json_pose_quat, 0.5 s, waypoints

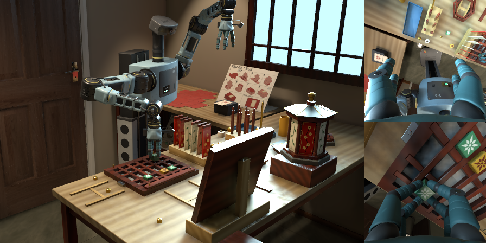R 275 -429 58, 1 0 -100, 41 -91 0, 6, tips 19 -12 130, 19 11 130, -19 11 130, -19 -11 131. L 396 113 503, 0 0 -100, 0 -100 0, 112, tips 19 66 131, 19 -66 131, -19 -66 131, -19 66 131. Base. Camera 1139 -1913 765, -42 86 -30, 90 44 2
{"right": {"position": [0.275, -0.429, 0.058], "rotation": [0.001, 0.978, 0.210, 0.002], "gripper": 0.006, "thumb": [0.019, -0.012, 0.130], "index": [0.019, 0.011, 0.130], "middle": [-0.019, 0.011, 0.130], "ring": [-0.019, -0.011, 0.131]}, "left": {"position": [0.396, 0.113, 0.503], "rotation": [0.001, -1.000, 0.000, 0.001], "gripper": 0.112, "thumb": [0.019, 0.066, 0.131], "index": [0.019, -0.066, 0.131], "middle": [-0.019, -0.066, 0.131], "ring": [-0.019, 0.066, 0.131]}, "base": [0.000, 0.000, 0.000]}

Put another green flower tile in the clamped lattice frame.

{"right": {"position": [0.277, -0.428, 0.045], "rotation": [-0.001, 0.976, 0.219, -0.002], "gripper": 0.000, "thumb": [0.019, -0.006, 0.128], "index": [0.020, 0.001, 0.126], "middle": [-0.018, 0.000, 0.126], "ring": [-0.018, -0.001, 0.127]}, "left": {"position": [0.396, 0.114, 0.503], "rotation": [0.001, -1.000, 0.000, 0.000]}}
